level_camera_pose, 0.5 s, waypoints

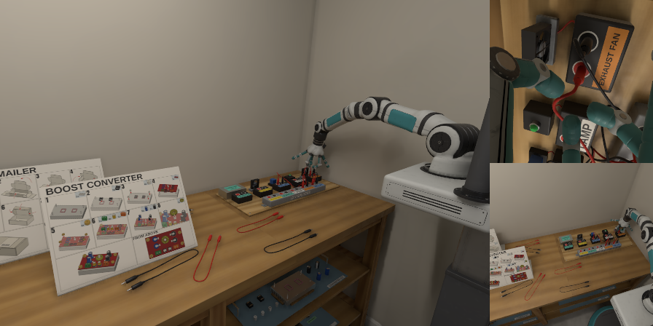R 429 467 1584, -12 98 15, -14 14 -98, 30, tips 0 -23 132, 108 -35 134, 13 18 132, -13 18 132, -113 -37 129. Base. Camera 570, 1 28 96, 100 -4 0
R607617646488598515486514402030t500500500i500500500m500500500r500500500l500500500 B500500500

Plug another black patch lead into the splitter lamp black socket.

R607610646488598515486514402050t500491502i505498495m506509502r494509502
